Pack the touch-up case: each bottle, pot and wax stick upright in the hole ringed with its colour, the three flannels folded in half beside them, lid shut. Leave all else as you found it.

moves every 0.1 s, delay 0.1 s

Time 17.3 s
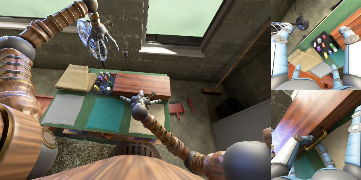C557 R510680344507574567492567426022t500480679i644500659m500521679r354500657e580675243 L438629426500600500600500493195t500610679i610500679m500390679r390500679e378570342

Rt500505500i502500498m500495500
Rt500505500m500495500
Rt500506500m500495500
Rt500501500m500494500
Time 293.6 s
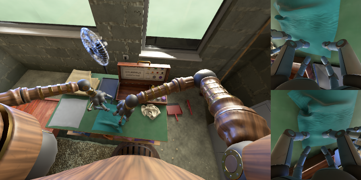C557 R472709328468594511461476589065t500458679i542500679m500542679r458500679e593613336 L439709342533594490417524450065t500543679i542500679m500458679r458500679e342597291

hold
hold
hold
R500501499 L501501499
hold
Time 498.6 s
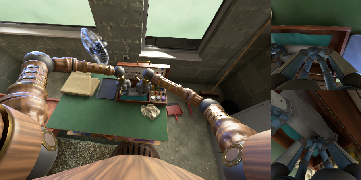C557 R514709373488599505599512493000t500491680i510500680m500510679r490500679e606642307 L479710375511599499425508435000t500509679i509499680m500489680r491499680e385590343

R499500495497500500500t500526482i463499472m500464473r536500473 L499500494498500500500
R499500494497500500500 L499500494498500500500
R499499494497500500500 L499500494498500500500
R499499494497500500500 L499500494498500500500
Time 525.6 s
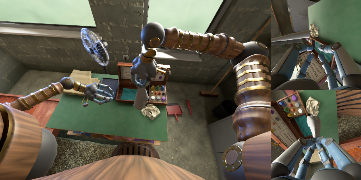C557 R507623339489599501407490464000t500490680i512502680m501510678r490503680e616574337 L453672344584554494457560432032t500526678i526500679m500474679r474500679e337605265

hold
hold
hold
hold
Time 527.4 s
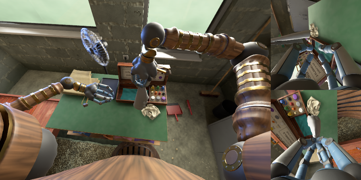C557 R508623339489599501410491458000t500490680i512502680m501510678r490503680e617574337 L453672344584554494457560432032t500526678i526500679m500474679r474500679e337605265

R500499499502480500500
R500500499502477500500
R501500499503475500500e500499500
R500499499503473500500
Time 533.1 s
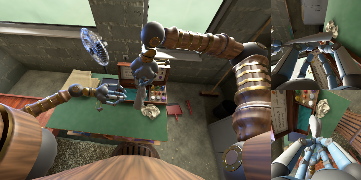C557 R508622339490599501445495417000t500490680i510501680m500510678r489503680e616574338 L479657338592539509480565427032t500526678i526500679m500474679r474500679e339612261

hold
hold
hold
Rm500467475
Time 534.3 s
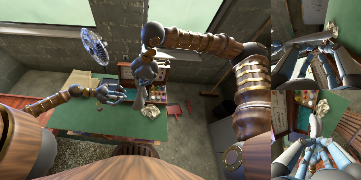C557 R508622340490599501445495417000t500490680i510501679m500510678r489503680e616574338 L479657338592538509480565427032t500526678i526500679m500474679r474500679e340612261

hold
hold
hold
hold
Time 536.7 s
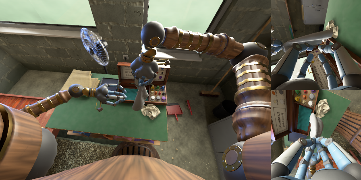C557 R508622340490599501445495417000t500490680i510501679m500510678r489503680e616574338 L479657338592538509480565427032t500526678i526500679m500474679r474500679e340612261

hold
L503501503
L506502507500501500500
L508502509500502501500
R500500499 L509502510e503498523
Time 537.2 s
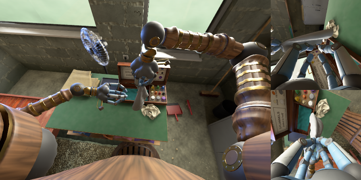C557 R508622340490599501445495417000t500490680i510501679m500510678r489503680e616574338 L481658340592538508479565427032t500526678i526500679m500474679r474500679e341613264

L511503511500501501500e504500524
L512503510500502501500e507503524
L513503509500502501500e507502524
L513504508500502501500
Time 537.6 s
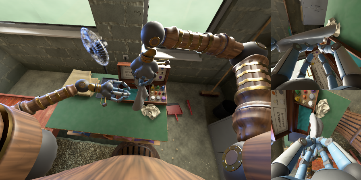C557 R507622340490599501445495417000t500490680i510501679m500510678r489503680e616574338 L486659345592540505476564427032t500526678i526500679m500474679r474500679e342613274

L514503506500502501500
L515502505
L515503503501501501500
L516502501
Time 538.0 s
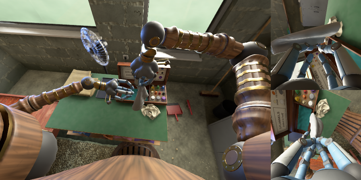C557 R507622339490599501445495417000t500490680i510501679m500510678r489503680e616574338 L492661348591541503473564428032t500526678i526500679m500474679r474500679e346614283

L516502501e507499517
L516502500e507499517
L515501500500499500500e506500515
L513501500e506500514
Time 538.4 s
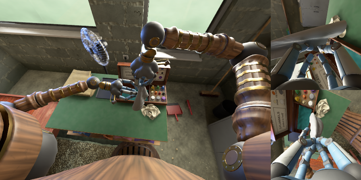C557 R507622339490599501445495417000t500490680i510501679m500510678r489503680e616574338 L500662349591542502473564428032t500526678i526500679m500474679r474500679e349614291

L512501499e506499512
L510501498e505500510
L506500498e503500506
Le501500502
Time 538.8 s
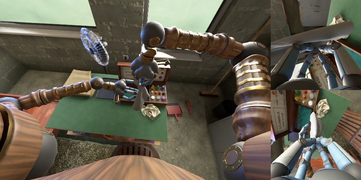C557 R507622339490599501445495417000t500490680i510501679m500510678r489503680e616574337 L505663349591542503473564428032t500526678i526500679m500474679r474500679e351614296

hold
hold
hold
hold
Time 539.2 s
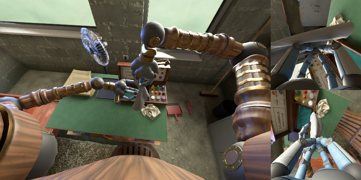C557 R507622339490599501445495417000t500490680i510501679m500510678r489503680e616574338 L505663349591542503473564428032t500526678i526500679m500474679r474500679e351614296

hold
hold
hold
hold
hold
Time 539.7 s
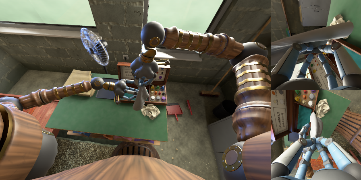C557 R507622339490599501445495417000t500490680i510501679m500510678r489503680e616574337 L505663349591541503473564428032t500526678i526500679m500474679r474500679e351614296

hold
L501499499
L503500500
L505500500
L506500499
L505500499
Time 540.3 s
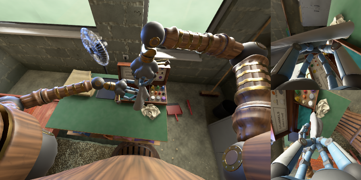C557 R507622339490599501445495417000t500490680i510501679m500510678r489503680e616574338 L506663349591541503473564428032t500526678i526500679m500474679r474500679e352614298

L504500500
hold
hold
hold
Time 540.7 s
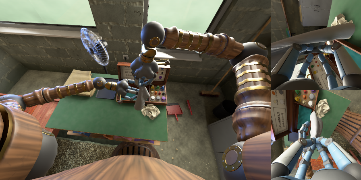C557 R507622339490599501445495417000t500490680i510501679m500510678r489503680e616574337 L508663349591542503473564428032t500526678i526500679m500474679r474500679e353614300

hold
hold
hold
hold
hold
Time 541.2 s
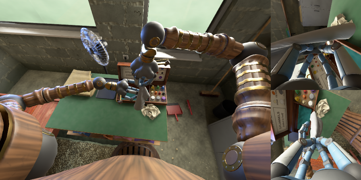C557 R507622339490599501445495417000t500490680i510501679m500510678r489503680e616574337 L508663349591541503473564428032t500526678i526500679m500474679r474500679e353614300

hold
hold
hold
hold
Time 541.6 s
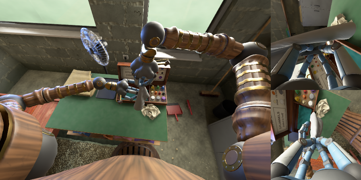C557 R507622339490599501445495417000t500490680i510501679m500510678r489503680e616574337 L508663349591542503473564428032t500526678i526500679m500474679r474500679e353614300

Lt500498500i497500500m500503500r503500500
Lt500496500i495500500m500505500r505500500
Lm500505500
Lt500496500i495500500m500505500r505500500
Lt500496500i495500500m500505500r505500500
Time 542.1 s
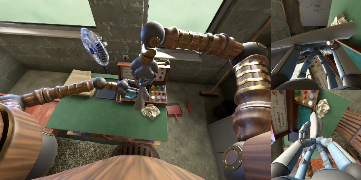C557 R507622339490599501445495417000t500490680i510501679m500510678r489503680e616574337 L508663349591541503473564428025t500523678i522500679m500478679r478500679e353614300

Lt500496500i495500500m500505500r505500500
Lt500496501i494500500m500506500r505500500
Lt500496501i494500500m500506500r506500500
Lt500495500i494500500m500506500r506500500
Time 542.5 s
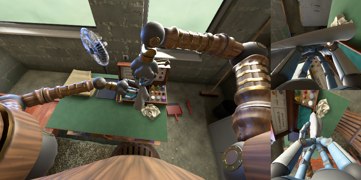C557 R507622339490599501445495417000t500490680i510501679m500510678r489503680e616574337 L508663349591541503473564428015t500518679i517500679m500483679r483500679e353614300

Lt500494499i494500499m500506499r506500499
Lt500494499i493499499m500507499r506500499
Lt500494499i492499499m501508499r507500499
Lt500493499i491499500m501510500r508501499
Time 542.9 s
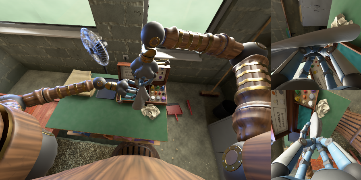C557 R507622339490599501445495417000t500490680i510501679m500510678r489503680e616574337 L508663349591541503473564428007t500514680i513501680m499487681r487499680e353614300

Lt500492499i489499499r503501498
Lt500491498m501505496
Lt500493497m501509495r508502496
Lt500485491i475498487m502526487r525502489
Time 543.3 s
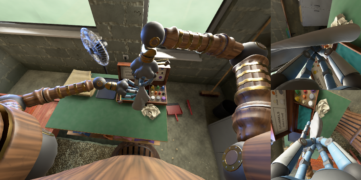C557 R507622339490599501445495417000t500490680i510501679m500510678r489503680e616574337 L508663349591541503473564428004t500511682i511502684m498488684r486498682e353614300

Lt500477484i461499476m502540477r538502479
Lt500471480i453499468m502548469r545502471
hold
Lm501546468r544501469
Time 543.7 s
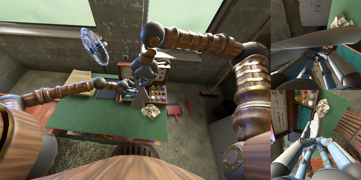C557 R507622339490599501445495417000t500490680i510501679m500510678r489503680e616574337 L508663349591541503473564428000t500511681i511502684m499490684r489499683e353614300

hold
hold
hold
hold
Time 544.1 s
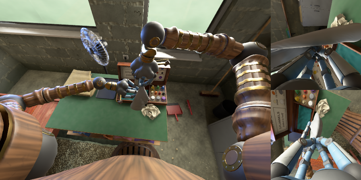C557 R507622339490599501445495417000t500490680i510501679m500510678r489503680e616574337 L508663349591541503473564428000t500511681i511503684m500491683r490500683e353614300

hold
hold
hold
hold
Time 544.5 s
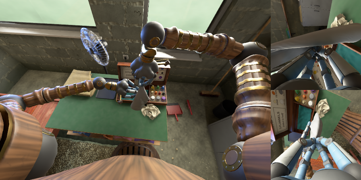C557 R507622339490599501445495417000t500490680i510501679m500510678r489503680e616574337 L508663349591541503473564428000t500511681i511503684m500491683r490500683e353614300

hold
hold
hold
hold
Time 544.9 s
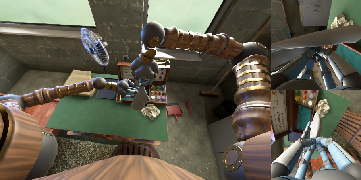C557 R507622339490599501445495417000t500490680i510501679m500510678r489503680e616574337 L508663349591541503473564428000t500511681i511503684m500491683r490500683e353614300

hold
hold
hold
hold
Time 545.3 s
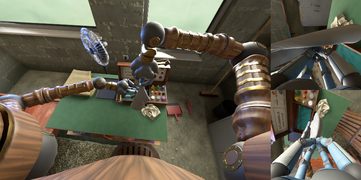C557 R507622339490599501445495417000t500490680i510501679m500510678r489503680e616574337 L508663349591541503473564428000t500511681i511503684m500491683r490500683e353614300

hold
hold
hold
hold
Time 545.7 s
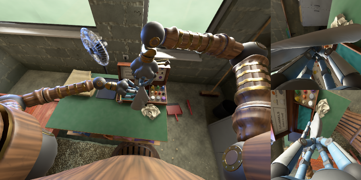C557 R507622339490599501445495417000t500490680i510501679m500510678r489503680e616574337 L508663349591541503473564428000t500511681i511503684m500491683r490500683e353614300

R503500496500501501500 L493495498500501502500
R507500494500502503500 L486491497500501505500e491474508
R509500494500502504500 L483489496500501507500
R510501494500502504500 L482488496500501507500
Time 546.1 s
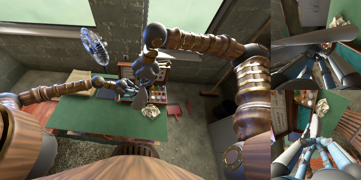C557 R509622338488599501443494418000t500490680i510501679m500510678r489503680e619575336 L505661349589545502470563428000t500511681i511503684m500491683r490500683e351608301

R510502493500503504500 L482486496500501507500
R510503492500503504500 L482485496500501508500
R510503493500503504500e519510484 L484484496500502509500e494458512
R509504493499503505500e519511483 L486484496500502509500
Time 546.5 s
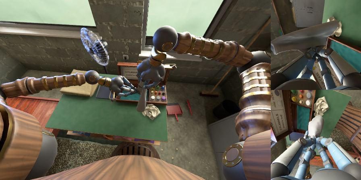C557 R513623336481598502441490420000t500490680i510501679m500510678r489503680e626580330 L496656348584555501462559429000t500510681i511503684m500491683r490500683e346592303

R507504493499503505500 L489483495500502510500
R506504493499503505500 L492482495500501510500
R506505492499503505500 L493481495500501510500
R506506493499504504500 L493481494500502510500
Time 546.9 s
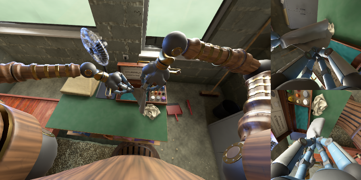C557 R516625333474597502438485423000t500490680i510501679m500510678r489503680e634586323 L491649346574567500452553430000t500510681i511503684m500491683r490500683e346572309

R506506493499504504500 L493482494500502510500e511457514
R505506493499503505500 L495482495500502510500e512457514
R504507494499504505500 L495481496500502510500e514463512
R504507494499504504500 L496482495500502510500e515467511
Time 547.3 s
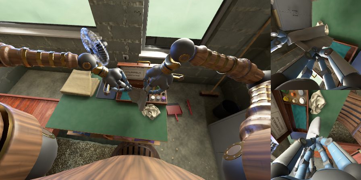C557 R519628331467594502435479427000t500490680i510501679m500510678r489503680e640593314 L488641344563578498443545431000t500510681i511503684m500491683r490500683e350553314

R503507494499503504500 L497483495500501510500
R502508494499503504500 L497483495500501509500
R502508495500503503500 L497484496500502508500t500472481
R501507495500503503500 L498485496500502507500
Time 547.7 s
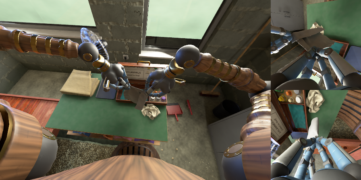C557 R520631329461592502433473431000t500490680i510502680m500510678r489503680e643600306 L486633342550586497435536433000t500510681i511504684m500491683r490499683e356538318

R500506495499503503500 L498486497501501507500
R500505496499502502500t500526482i465498473m500468476r536497473 L498488497501501506500e509489505
R500503497t500519487i474498481m500476483r527497481 L499493497e505500504
Rt500503495i492498492m500493494r509497492 L498498499500500501500e501503502
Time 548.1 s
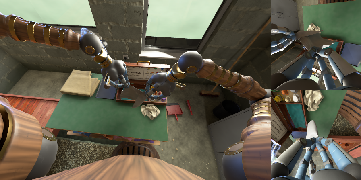C557 R520634327456590503432469434000t500491680i510502680m500510678r489503680e645606300 L486628341541591497430529434000t500510681i511504684m501491683r490499683e361529321

Rt500493499i505499499m500505500r495497499 Le500502501
R500500499t500492499i507499499m500508501r494497499
Rt500494500i506499500r493497500
Rm499504501r496499500
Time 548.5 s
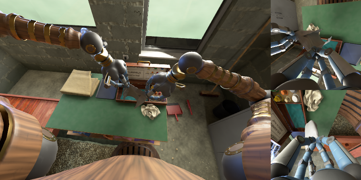C557 R521635327456590503432469434009t500485679i514500678m501514678r486501678e646606300 L486627341540592497430528434000t500510681i511504684m501491683r490499683e361529321

Rt500500501i501500501
Rt500497500i504500500m500504500r497500500
Rt500496500i505500500m500505500r495500500
hold
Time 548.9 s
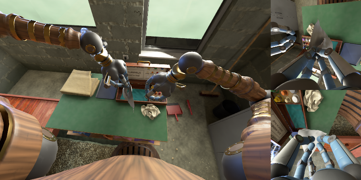C557 R521635327457590503432469434017t500482679i518500679m500518679r482500678e646606300 L485627341540592497430528434000t500510681i511504684m501491683r490499683e361530321

hold
Rt500497500i503500500m500503500r497500500
Rt500496500i503500500m500504500r497500500
hold
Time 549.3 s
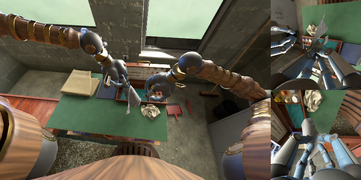C557 R521635327457590503432469434025t500477679i523500678m500523679r477500678e646606300 L485627341540592497430528434000t500510681i511504684m501491683r490499683e361530321

hold
R500500499500501501500
R505501499498504502500 L500499499
R511501499497506504500 L501499499500500501500
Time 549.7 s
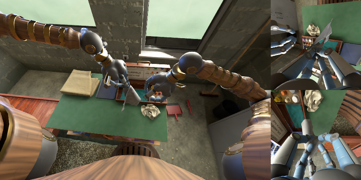C557 R521635327456590503431469434032t500474679i525500679m500526679r475500678e646607299 L485627341540592497430528434000t500510681i511504684m501491683r490499683e361530321

R515501499496508505500 L502499498500500502500e505502506
R516501499495509505500 L502498498500500502500e504507507
R515501500495509505500 L503498499500500502500e504509508
R513502500495509505500 L502499499500500502500e504508508
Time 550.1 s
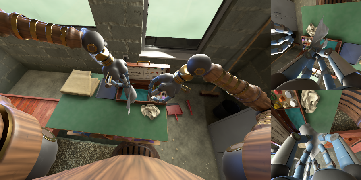C557 R527635327450587503427460445032t500474679i525500679m500526679r475500678e650612287 L486627341538593497430527434000t500510681i511504684m501491683r490499683e362530323

R511503499494510505500 L502499499500500502500e507503508
R509502500493510505500 L503498499501500503500e508496508
R507502501493509505500 L503498498501500503500e511494508
R506503501492509506500 L503498498500500503500
